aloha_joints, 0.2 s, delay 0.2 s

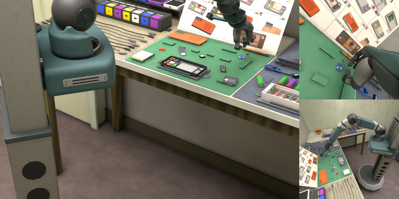R joints -21 61 77 4 -8, 707 262 43, 6 -7 -100, 89 46 2, 4, tips 18 33 106, 18 60 108, 6 43 74. Torso joints 694. Base. Camera -100 -1131 767, 26 82 -51, 95 -30 0
[-0.370, 1.064, 1.344, 0.062, -0.141, 0.04, 0.018, 0.033, 0.106, 0.018, 0.060, 0.108, 0.006, 0.043, 0.074, 0.694, 0.000, 0.000, 0.000]

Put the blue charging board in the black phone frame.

[-0.362, 1.155, 1.253, 0.043, -0.152, 0.04, 0.017, 0.034, 0.106, 0.018, 0.061, 0.108, 0.007, 0.043, 0.074, 0.694, 0.000, 0.000, 0.000]
